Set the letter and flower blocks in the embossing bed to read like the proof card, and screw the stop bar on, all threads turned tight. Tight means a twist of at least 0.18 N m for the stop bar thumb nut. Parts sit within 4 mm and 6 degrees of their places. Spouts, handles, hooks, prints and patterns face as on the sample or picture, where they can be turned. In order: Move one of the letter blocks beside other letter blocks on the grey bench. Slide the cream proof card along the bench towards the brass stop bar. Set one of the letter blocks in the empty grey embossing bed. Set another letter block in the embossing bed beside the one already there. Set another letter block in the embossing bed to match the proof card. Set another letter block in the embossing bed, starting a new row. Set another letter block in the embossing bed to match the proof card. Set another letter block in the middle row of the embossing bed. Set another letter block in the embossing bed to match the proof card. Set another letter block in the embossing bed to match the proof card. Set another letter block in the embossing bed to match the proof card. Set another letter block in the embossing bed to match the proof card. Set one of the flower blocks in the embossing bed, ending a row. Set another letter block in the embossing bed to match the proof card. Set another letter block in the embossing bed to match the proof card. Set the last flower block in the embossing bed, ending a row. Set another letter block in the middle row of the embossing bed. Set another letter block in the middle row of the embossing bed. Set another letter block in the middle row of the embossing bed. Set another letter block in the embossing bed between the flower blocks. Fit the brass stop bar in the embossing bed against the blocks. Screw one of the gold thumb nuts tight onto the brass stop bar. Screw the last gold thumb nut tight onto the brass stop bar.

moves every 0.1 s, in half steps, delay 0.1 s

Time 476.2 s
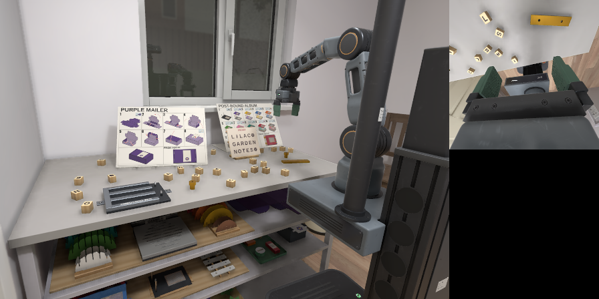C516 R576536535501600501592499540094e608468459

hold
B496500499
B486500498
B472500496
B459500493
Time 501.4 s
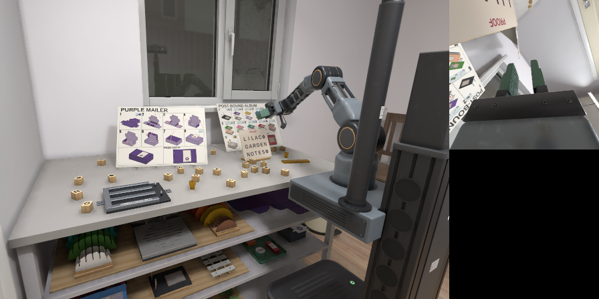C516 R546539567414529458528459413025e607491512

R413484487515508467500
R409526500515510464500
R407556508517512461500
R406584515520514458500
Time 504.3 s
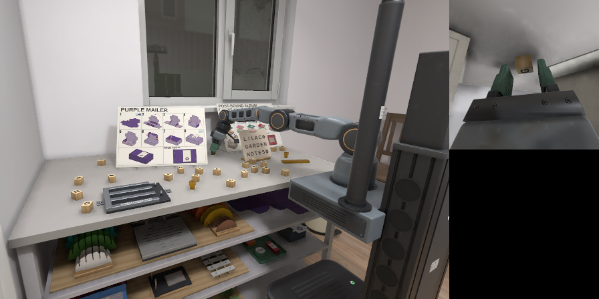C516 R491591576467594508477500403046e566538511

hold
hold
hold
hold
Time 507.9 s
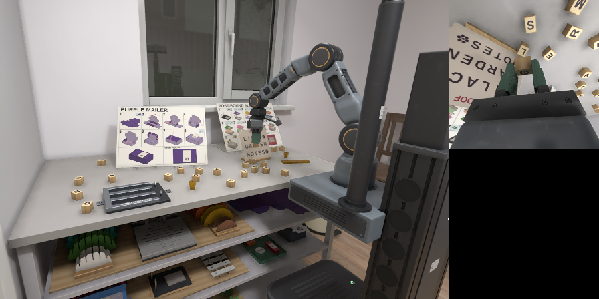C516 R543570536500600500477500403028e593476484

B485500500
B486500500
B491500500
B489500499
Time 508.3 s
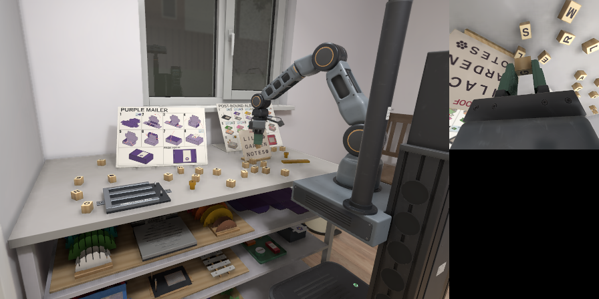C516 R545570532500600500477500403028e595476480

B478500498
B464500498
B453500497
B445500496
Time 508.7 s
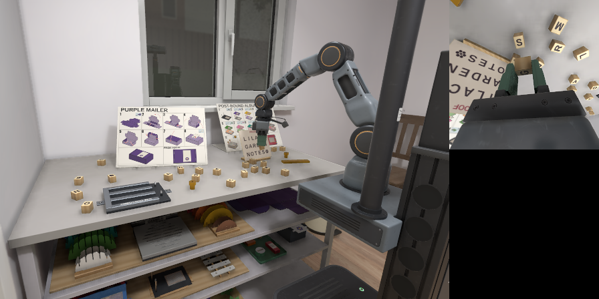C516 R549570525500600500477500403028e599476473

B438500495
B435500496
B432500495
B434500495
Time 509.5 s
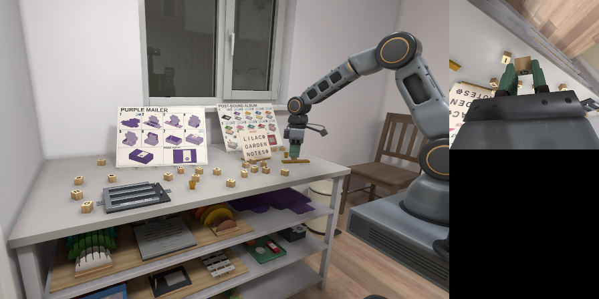C516 R575570481500600500474500403028e624476428

B474500498
B486500499
B496500502
B501500509
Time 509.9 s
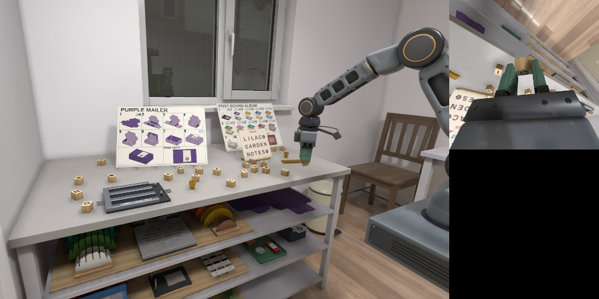C516 R581570470500600500474500403028e630476417

B503500519
B503500529
R499500499 B504500537
B504500545
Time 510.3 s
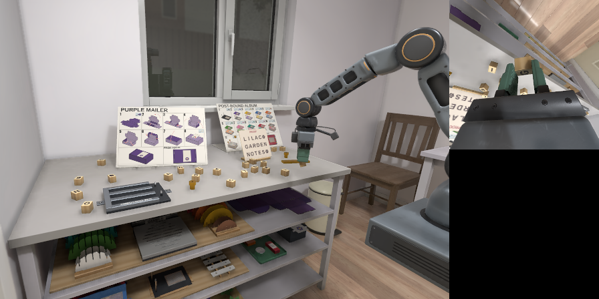C516 R577570468500600500477500403028e627476416

B505500552
B506500559
B507501566
R499500498500498500500 B507501572
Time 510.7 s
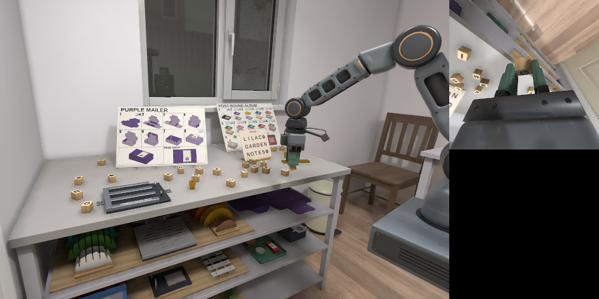C516 R563570456500600500493500400028e621476412

B507501576
B508501579
B508501582
B508501583
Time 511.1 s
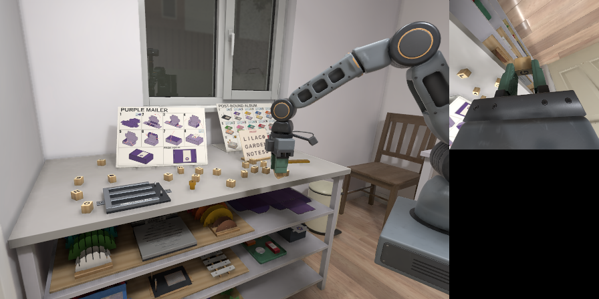C516 R545570434500600500515500401028e612476405

B508501586
B509501585
B509501585
B508501582
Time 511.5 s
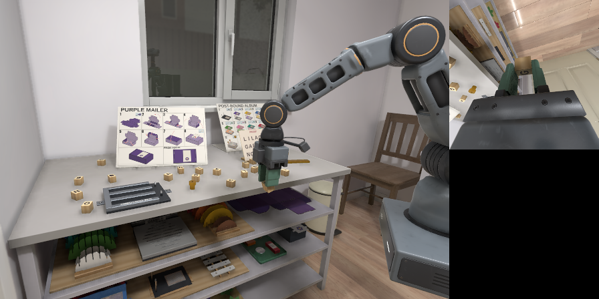C516 R532570406500600500539500408028e604476394

B507501579
B507501576
B507501571
B506501564
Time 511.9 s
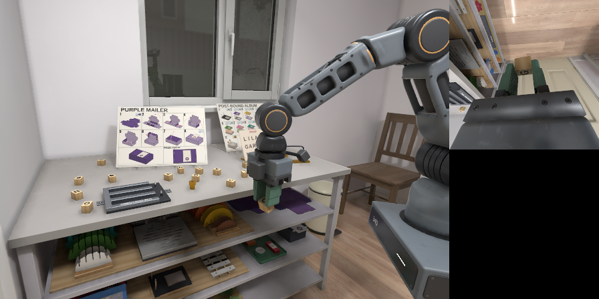C516 R527570378500600500559500420028e599476382

B506501558
B505501551
R500500502 B504501543
B503501535
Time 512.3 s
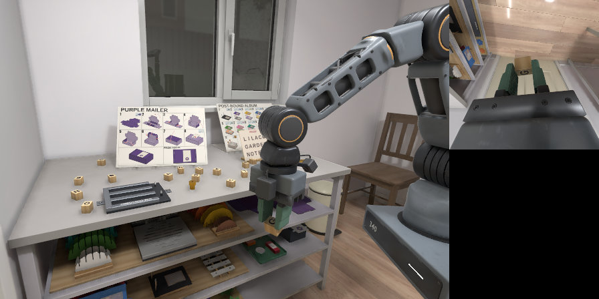C516 R527570358500600500571500430028e597476373

B503501527
B502501518
R499500502500502500500 B501501508
B505501503
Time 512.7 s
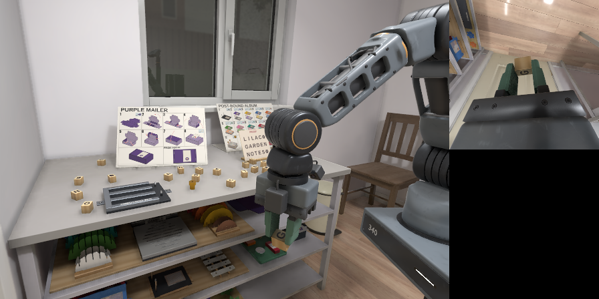C516 R528570346500600500578500437028e597476369

B516501503
B531501504
B545500503
R497500501 B555500503
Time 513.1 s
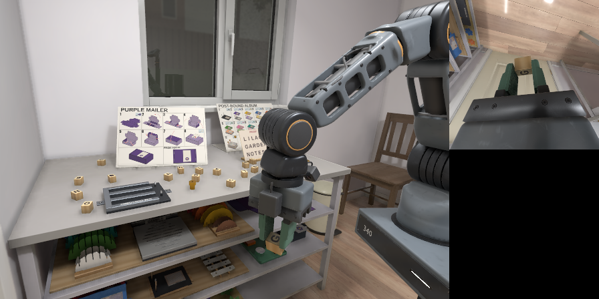C516 R523570343500600500579500439028e591476367

B561500507
B561500509
B557500508
B549500507
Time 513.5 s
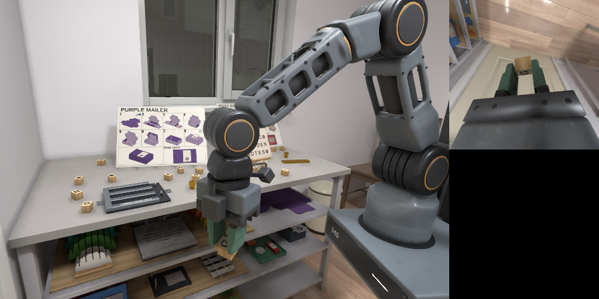C516 R502570339500600500580500440028e567476364

B537500506
B523500503
hold
B503500495
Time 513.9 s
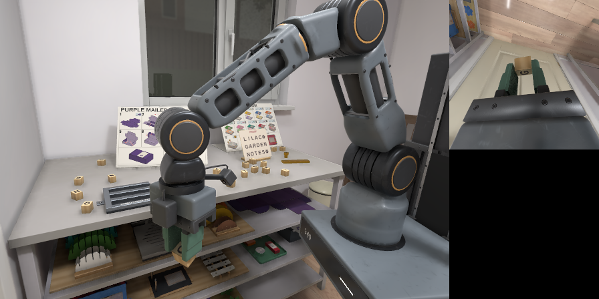C516 R484570335500600500581500442028e551476362

B503500488
B506500479
B508500468
R499500502 B510499460
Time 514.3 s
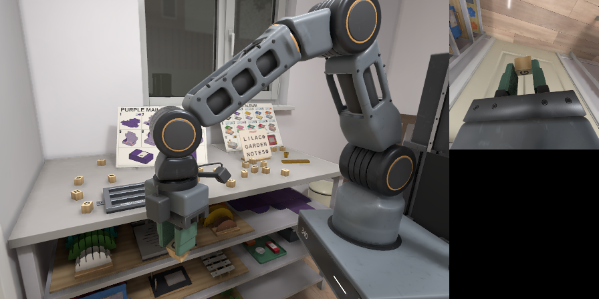C516 R480570339500600500579500439028e549476364

B512499451
B514499445
B516499438
R500500502 B517499432
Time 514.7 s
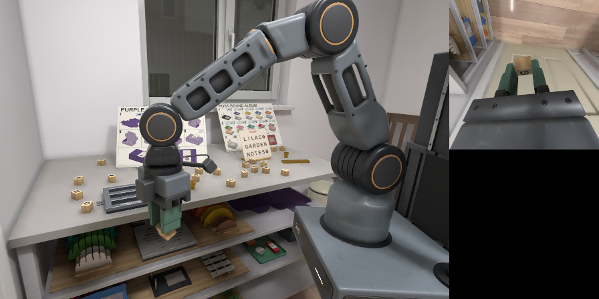C516 R471570355500600500571500429028e542476371

B518498426
B520498420
B521498418
B522498416
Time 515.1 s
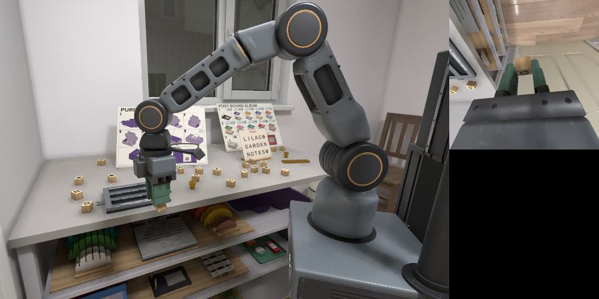C516 R462570383500600500554500416028e534476383

B522498413
R500500502 B522498413
B522498413
B522498415
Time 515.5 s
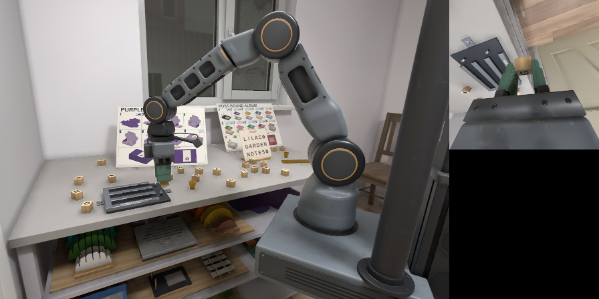C516 R458570418500600500532500405028e529476400

B521498418
B520498421
B519498425
B518498430
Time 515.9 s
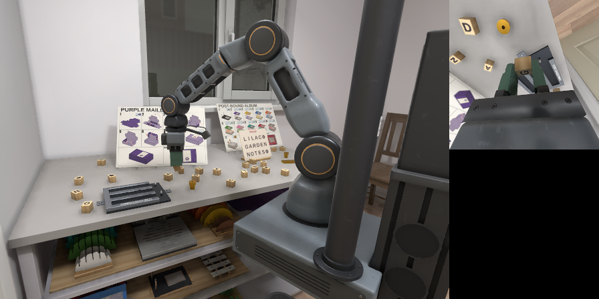C516 R463570452500600500508500400028e527476418

B517498435
B515498442
R499500498 B513498450
B511498457
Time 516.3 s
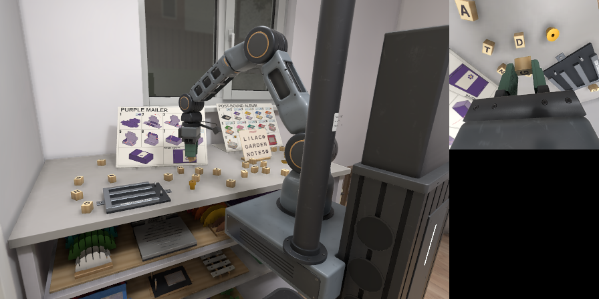C516 R473570477500600500489500401028e529476432

B509499465
B507499473
R499498499 B505499481
B503499489
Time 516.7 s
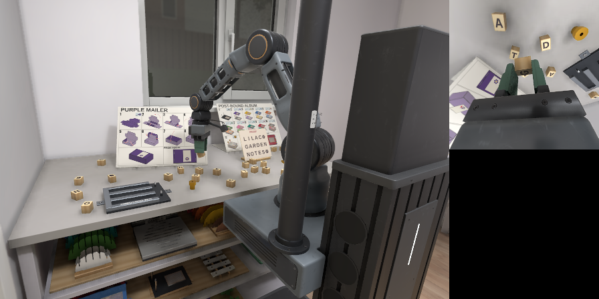C516 R480570490500600500479500402028e531476439

B505499496
R500500497 B515499499
B526499501
B528499504
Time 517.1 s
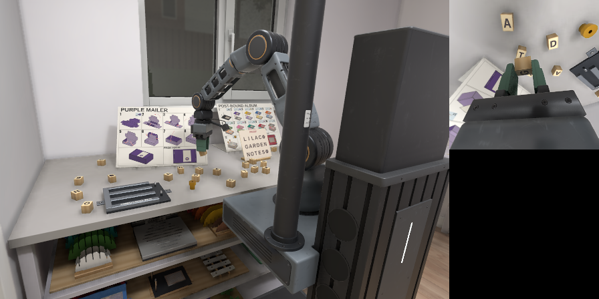C516 R481570495500600500475500403028e531476443

B518499507
R501498499
hold
hold
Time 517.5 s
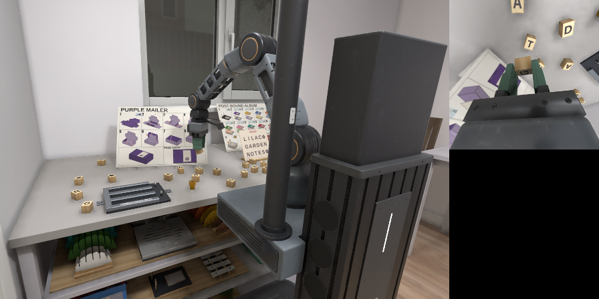C516 R476570502500600500476500403028e526476449

hold
hold
hold
hold
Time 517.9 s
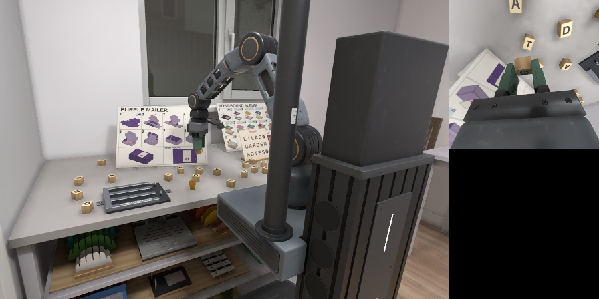C516 R476570501500600500476500403028e527476449

hold
hold
B500500500 E496498
E478491
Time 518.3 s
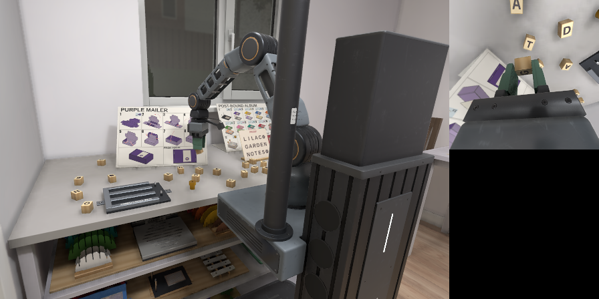C516 R477570502500600500476500403028e527476449

E452482
E433475
E435475
E456483
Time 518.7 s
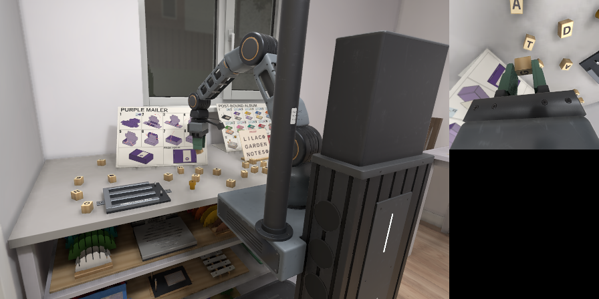C516 R477570502500600500476500403028e527476449

hold
hold
hold
hold
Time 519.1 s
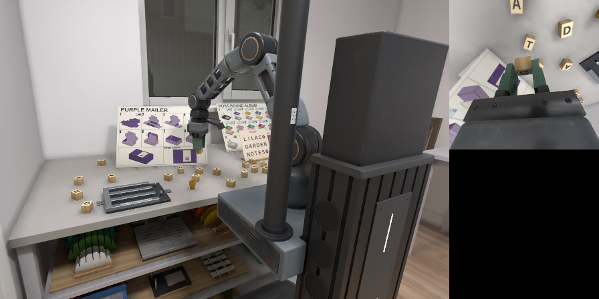C516 R477570502500600500476500403028e527476449

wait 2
R492502489499498502500
R482502478498494504500
R465504461497488505500
R453506446497484507500
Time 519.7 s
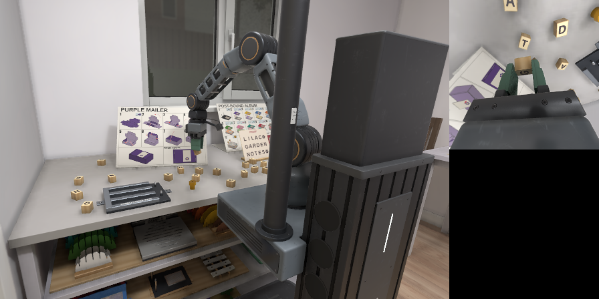C516 R474570498499600499479499402028e526476449

R438508426496478509500
R427510412497474512500
R423510407496474513500
R419510405495472515500
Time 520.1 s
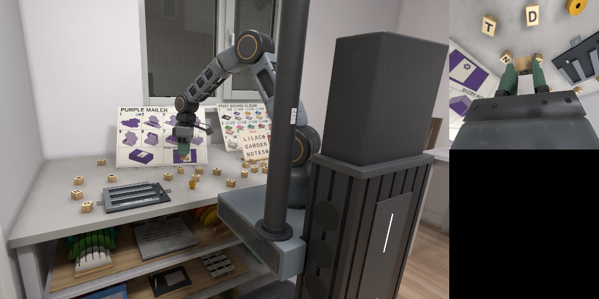C516 R460572482492600496496496400028e523476444

R419508405495472515500
R417508405498472514500
R419508405499474515500
R421508406498474517500
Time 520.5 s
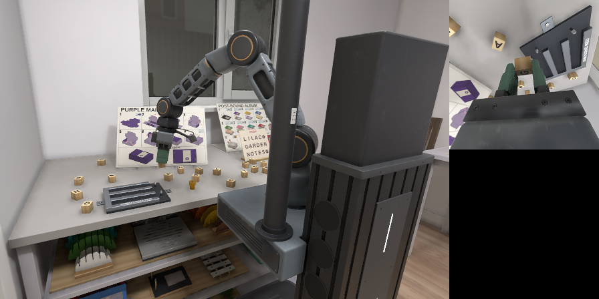C516 R443574463484598491516494402028e516478439

R420506404498472517500
R421506406499472515500
R425508412499476515500
R435510424499478515500
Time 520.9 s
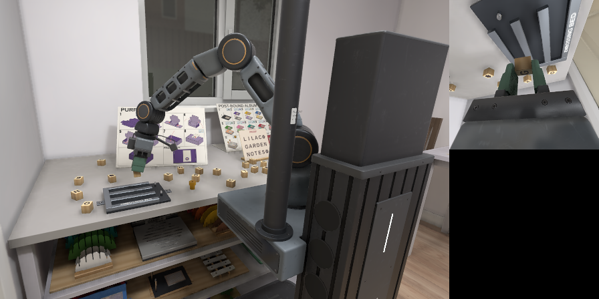C516 R427576443475596487536497407028e509481433

R449512440499482511500
R462516455500488509500
R478518476499494506500
R491518491
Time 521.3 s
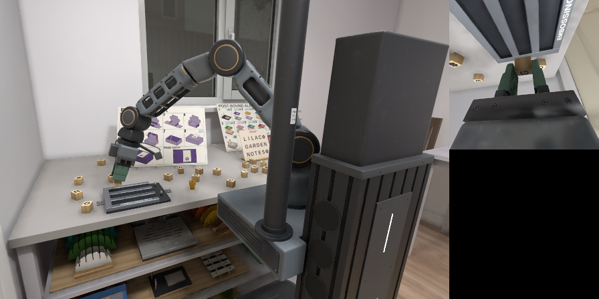C516 R417579431470594484546500411028e503485428

R496512498
R498508499
hold
hold
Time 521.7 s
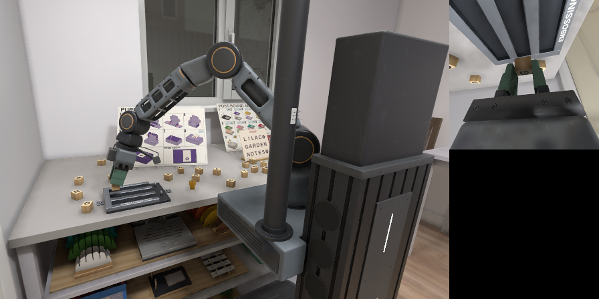C516 R416581431469594484547500412028e501487428

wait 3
R498508499502498501500
R496516498
R496524498
R498524499
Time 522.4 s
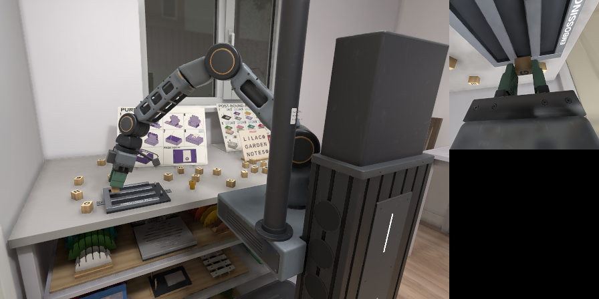C516 R416583430469594484547500412028e500488428

R500524500
R500520500
R499516502
R499512502
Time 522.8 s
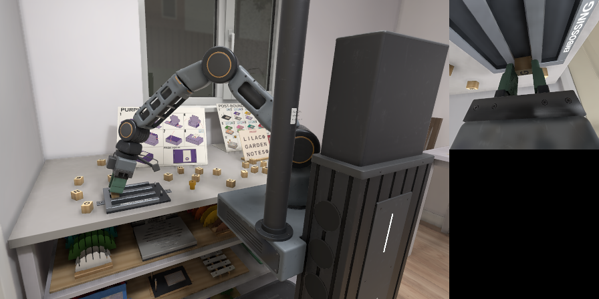C516 R416588430469594484547500412028e498490428

R497508501
R496502500
R496500498
R496500498
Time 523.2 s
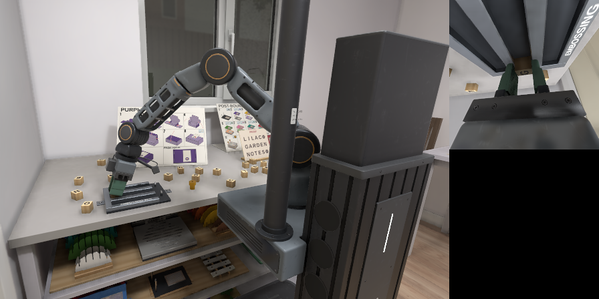C516 R415590430469594484547500412028e497491428

hold
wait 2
R499498502500500500510
R499498502500500500507
hold
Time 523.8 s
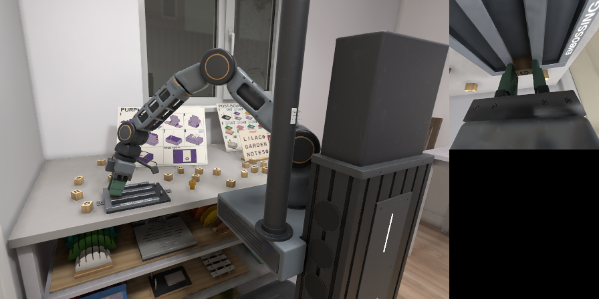C516 R415590430469594484547500412028e497491428

hold
hold
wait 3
R500490500
R500476500
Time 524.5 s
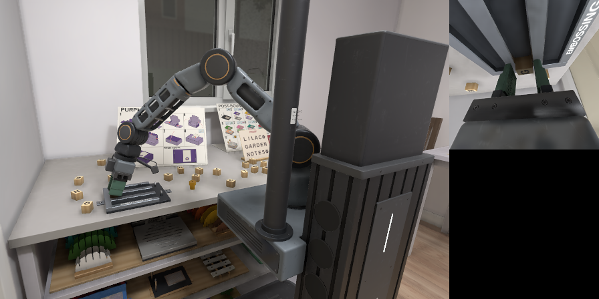C516 R415590430469594484547500412035e497491428

R503462504
R506460510501500498500
R516472526502500496500
R527488544503502493500
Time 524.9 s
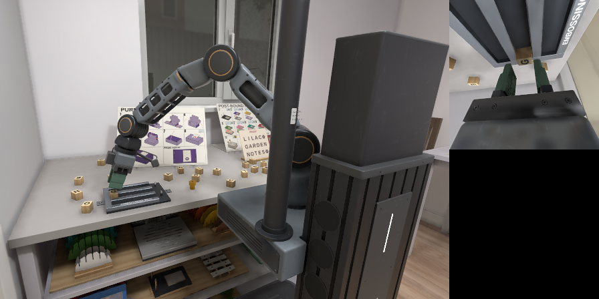C516 R415583431470594484547500412035e500488428

R544498570504502491500
R557502590505502489500
R568504604507502486500
R571504610508504484500
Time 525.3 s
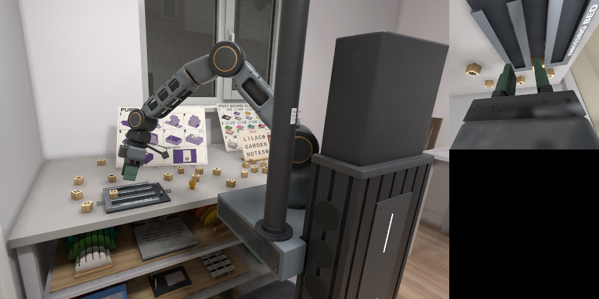C516 R424582444475596487546500411035e504486433

R574506613508504484500
R574504618508504484500
R573502615508502484500
R573502615508502484512
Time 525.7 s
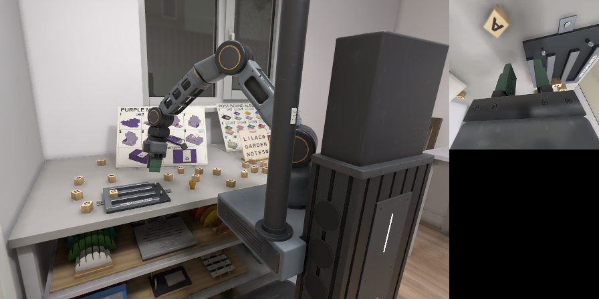C516 R439582468486599493544500410035e508484442

R570502609507504486500
R564504602509504486500
R550510580507502490500
R538514558504500491500
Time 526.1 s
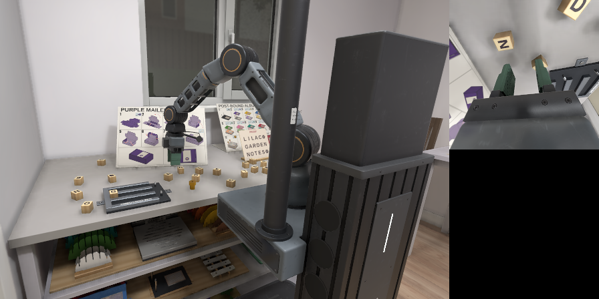C516 R452583488495600497542499409039e512485451

R523516535503500495500
R509516518
R504516506503500499500
R501510503
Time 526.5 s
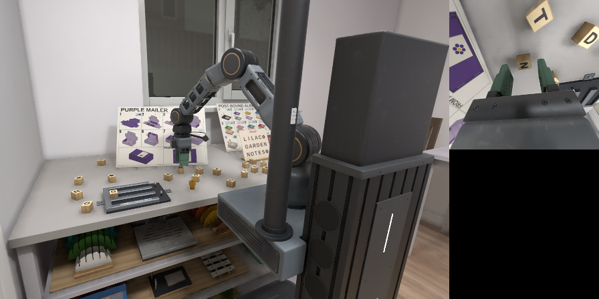C516 R459586499500600499542500409047e512487455

hold
R498502499
hold
hold
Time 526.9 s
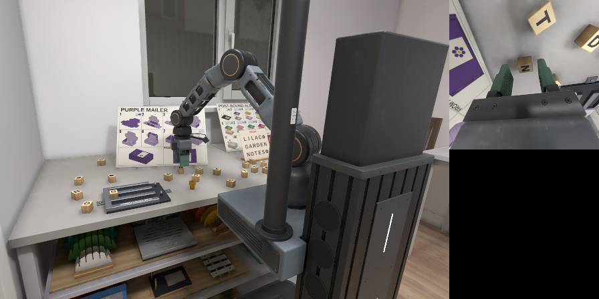C516 R459587499500600500542500409047e512488455

hold
R501504498498502499500
R503512499498504499500
R502520501500504500500
R502522501500504500500
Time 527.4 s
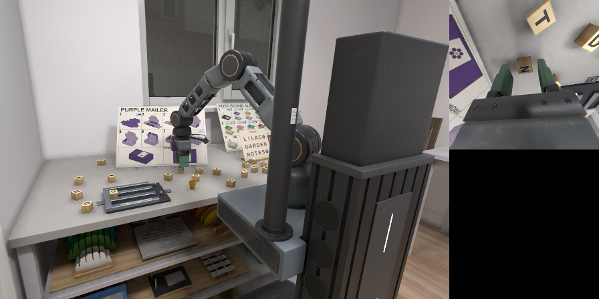C516 R459588499500600500541500409047e512488456

R500520500
R500518500500500500476
R500512500
R500508500
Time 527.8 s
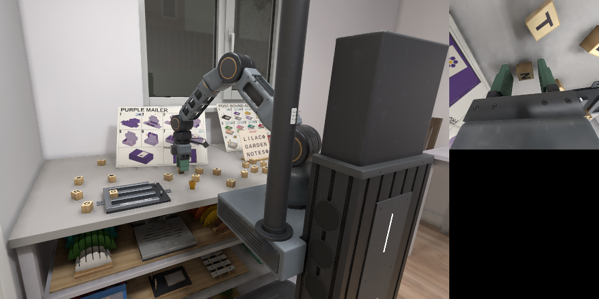C516 R459593499500600500539500408047e510490457

hold
hold
hold
hold
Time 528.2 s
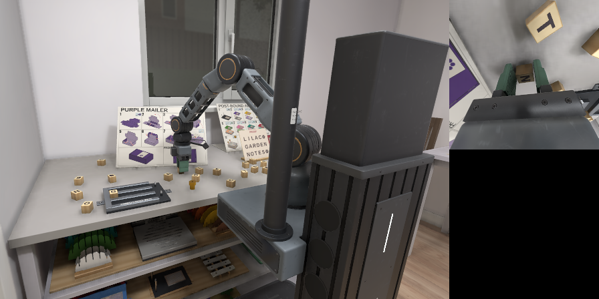C516 R459594499500600500539500408029e510491457

hold
hold
R500482500
R500462500
R499440497
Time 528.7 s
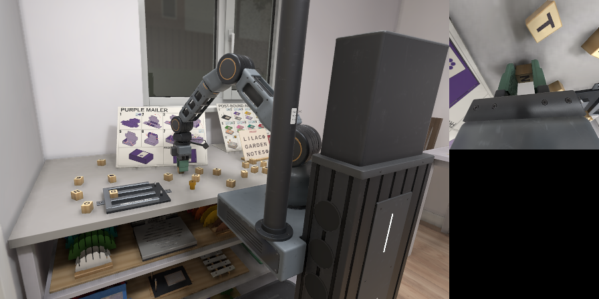C516 R459593499500600500539500408028e510490457

R497432492
R490446475
R481470457
R469488436500498500500
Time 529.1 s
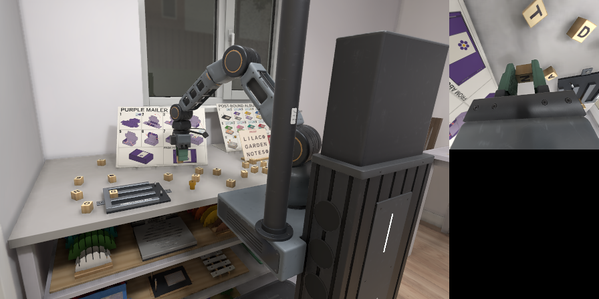C516 R458580497500600500539500408028e514485452

R460496416500496500500
R455500400
R449500389498496499500
R447498388
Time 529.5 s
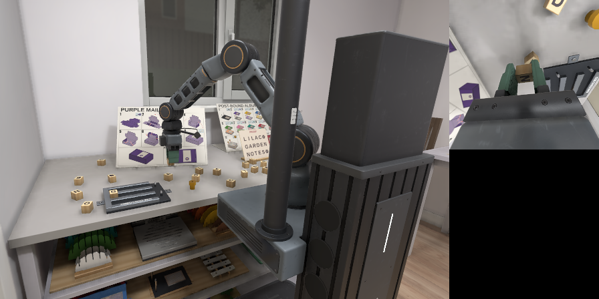C516 R451579480501600500541500409028e512483445

R447498385499496502500
R447498385
R447498385499496502500
R447498385
